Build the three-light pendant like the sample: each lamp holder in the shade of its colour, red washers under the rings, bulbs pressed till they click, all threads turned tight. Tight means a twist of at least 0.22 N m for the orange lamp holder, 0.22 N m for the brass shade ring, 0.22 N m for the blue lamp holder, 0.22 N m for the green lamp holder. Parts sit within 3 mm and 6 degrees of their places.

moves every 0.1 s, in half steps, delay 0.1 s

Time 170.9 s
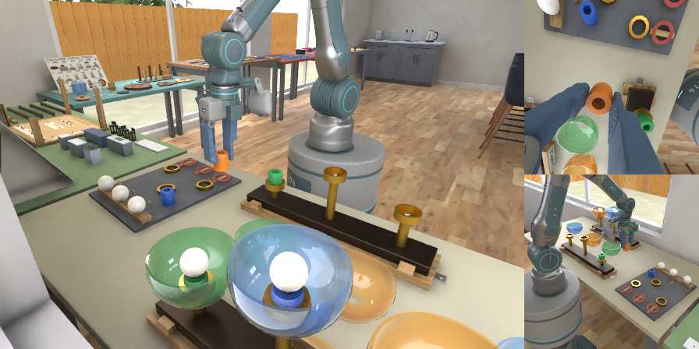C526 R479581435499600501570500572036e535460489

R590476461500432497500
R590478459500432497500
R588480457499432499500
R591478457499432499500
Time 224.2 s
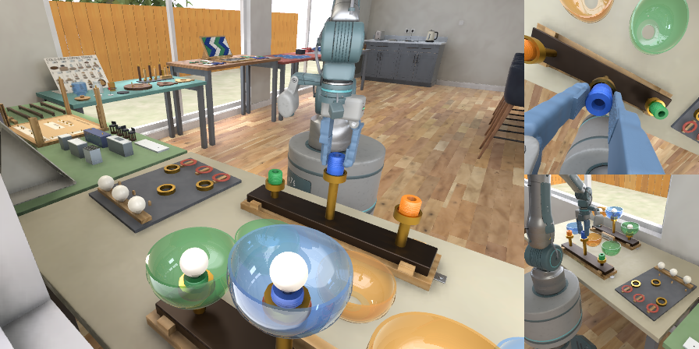C526 R537576419500600500411500546036e555456494

R501506501
R501508501
R501498501
hold
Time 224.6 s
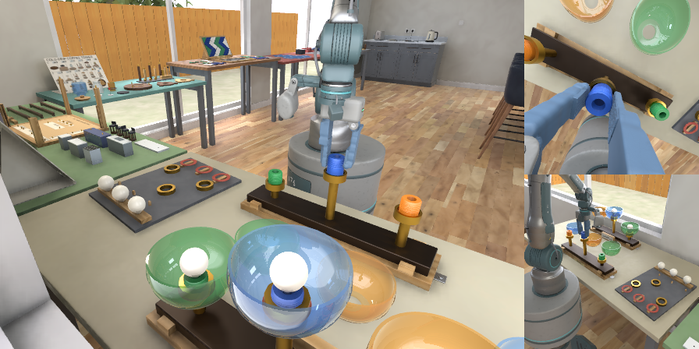C526 R537577419500600500411501546036e555456494

hold
R502498504
hold
hold
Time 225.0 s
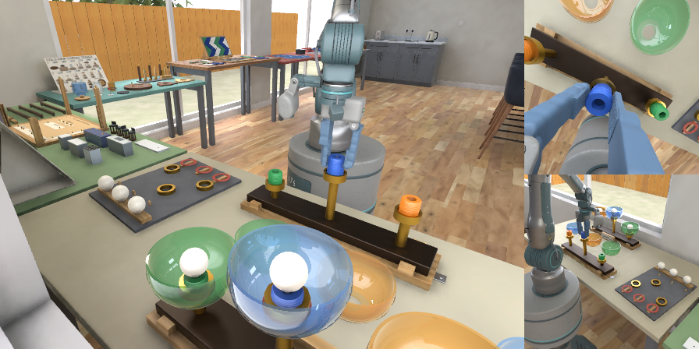C526 R537576419500600500411500546036e555456494

R500496503
R500494503
hold
hold
hold
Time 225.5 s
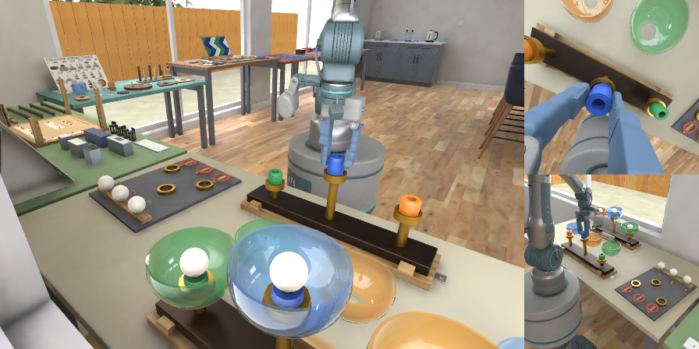C526 R537576419500600500411500546036e555456494

R502502504
R502506504
R501508501
R501498501
hold
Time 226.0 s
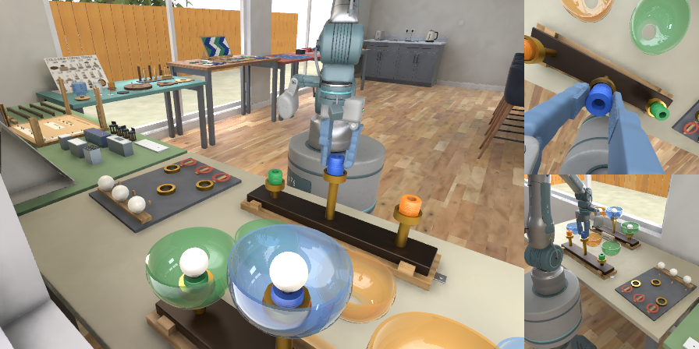C526 R537577419500600500411501546036e555456494

hold
hold
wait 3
R500498503
R500500503
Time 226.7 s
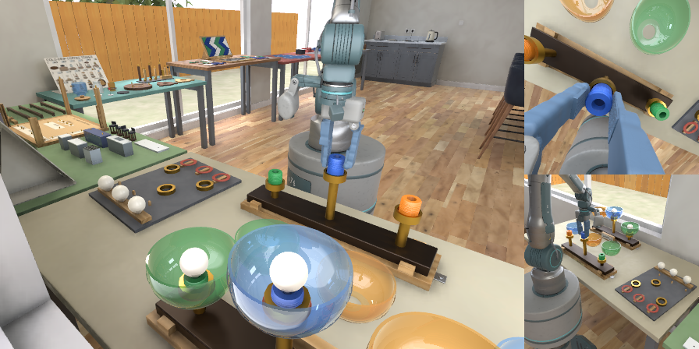C526 R537577419500600500411500546036e555456494

R500504503
hold
R500502503
hold
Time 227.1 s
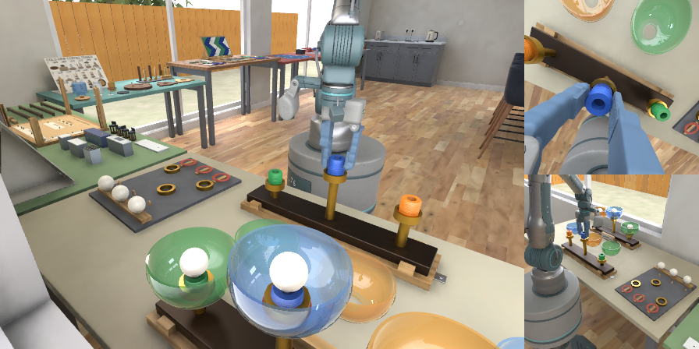C526 R538577419500600500411500546036e555456494

R499502504
hold
R499504504
hold
R500504503
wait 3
R501502501
R500504503
R499502504
R502504504
R503502503
hold
R501504501
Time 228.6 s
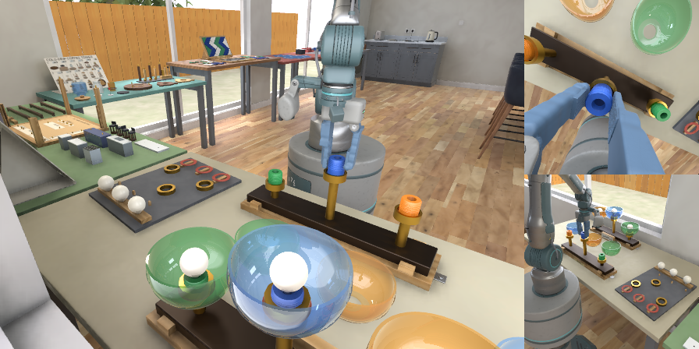C526 R538577419500600500411500546036e555456493

hold
R500502500
hold
R499504501
R497504503
hold
R497502503
R497502506
R499502507
R499504507
R502504507
hold
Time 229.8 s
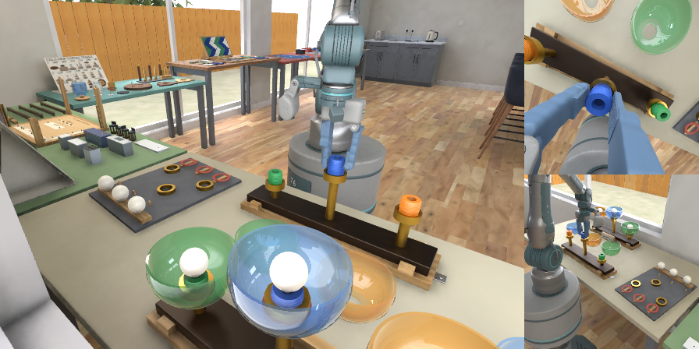C526 R538577419500600500411500546036e555456494

R503504508
R504504507
R506502506
R506504506
R506504503
hold
R507504501
R506504500
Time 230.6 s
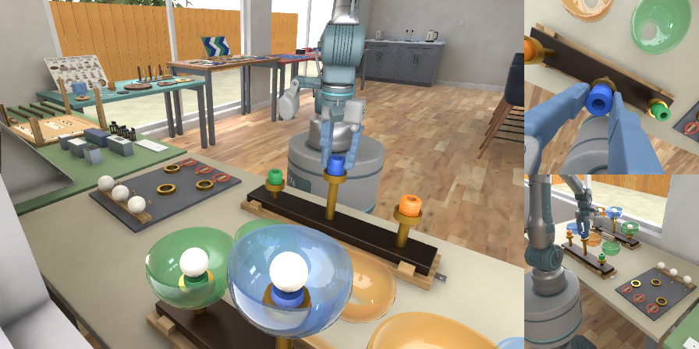C526 R538577419500600500411500546036e555456494

R504504498
R503504497
hold
R501504496
R498502496
hold
R497504497
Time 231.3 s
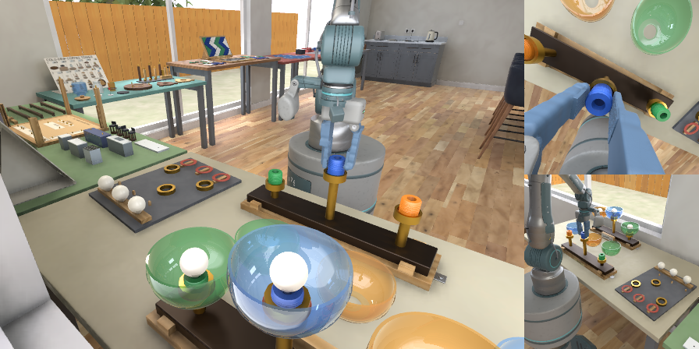C526 R538577419500600500411500545036e555456493

R494504497
hold
R494502500
R496502502
R497502503500498500500
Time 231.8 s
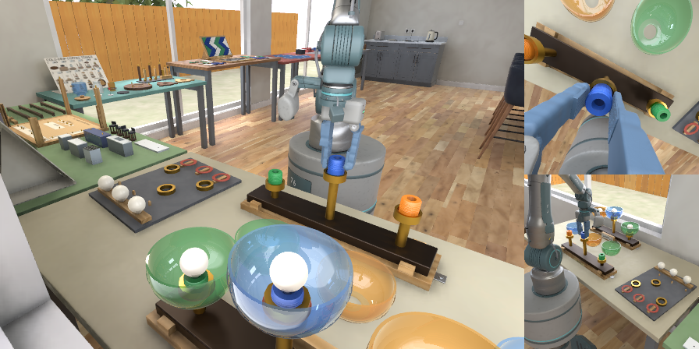C526 R538577419500600500411500545036e555456493

R500504506500496500500
R503504506500496500500
R504502507
hold
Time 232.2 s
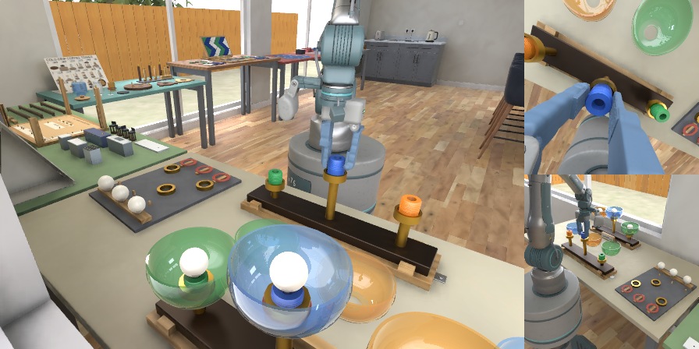C526 R538577419500600500410500544036e555456493

R506504506500500500500
hold
R504504507
R506504508
R507504510
R510504510500500500500
R502496504
hold
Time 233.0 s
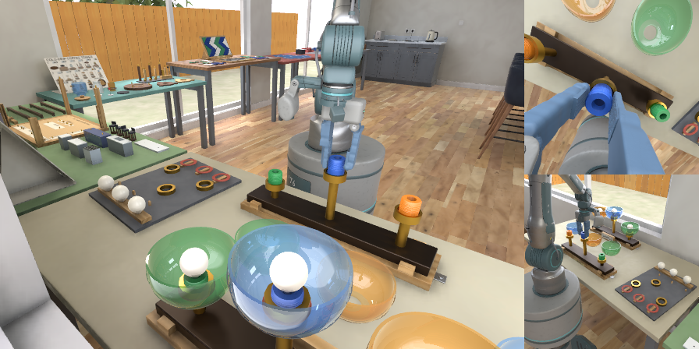C526 R538577419500600500410500545036e555456494

hold
hold
hold
R504498507500524500500
R506498511500552500500
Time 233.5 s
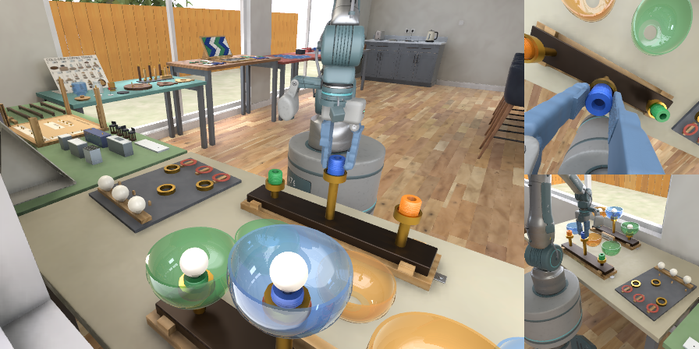C526 R538577419500600500411500546036e555456494

R509498514500580500500
R513498515499598499500
R516498512499606499500
R517498511499606499500
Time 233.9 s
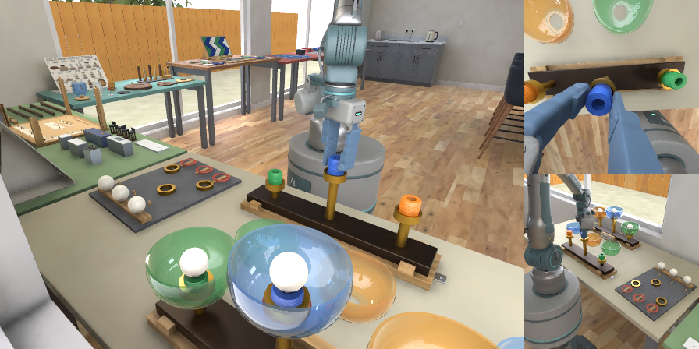C526 R540577421499600500456500590036e556456496

R519498507500606497500
R518498504499608499500
R520498500497608497500
R517498497497608497500
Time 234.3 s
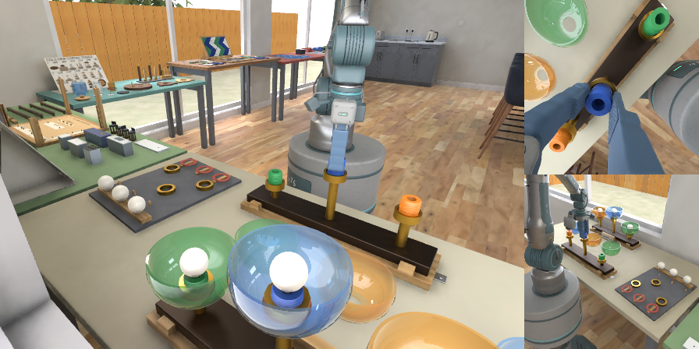C526 R543577421499600501536500593036e557456496

R515498493497606497500
R514498491497606497500
R511498488497608497500
R507498487497608497500
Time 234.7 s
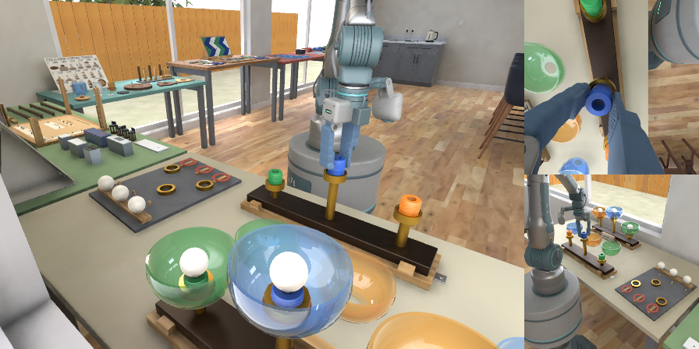C526 R546577419500600501592500538036e557456495

R505498486496608499500
R500498486497608500500
R497498486499608499500
R494498489499608499500
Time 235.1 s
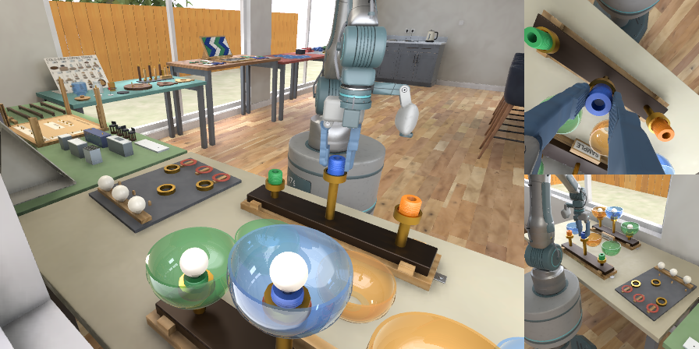C526 R546577415500600501591501459036e557457492

R491498489497608500500
R489498492497608500500
R486498495497608500500
R486498497497608500500
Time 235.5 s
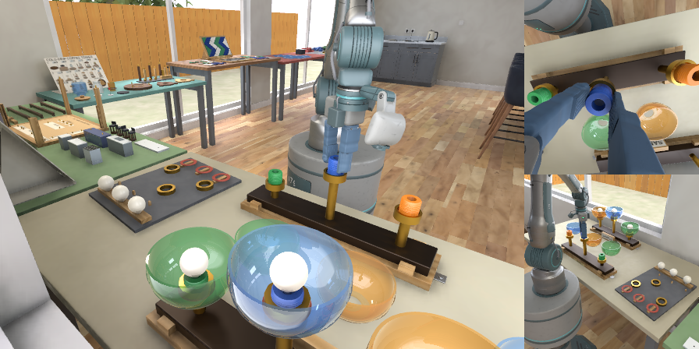C526 R544578413500600501532501405036e556457489

R484498502497608500500
R485498505497608500500
R486498509497608500500
R486498512497608500500
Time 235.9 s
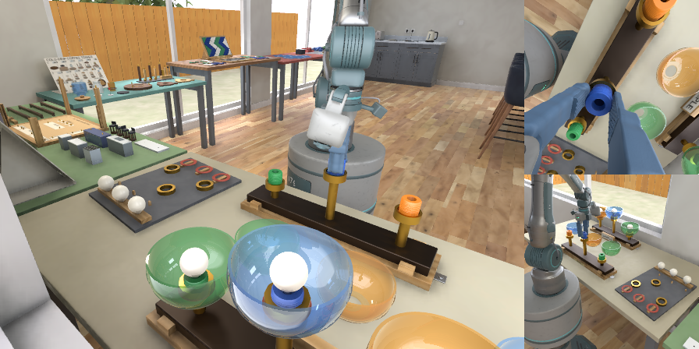C526 R540578413500600501453501412036e555457488

R489498514497608500500
R492498517497604500500
R496498516499588501500
R499498513500564500500
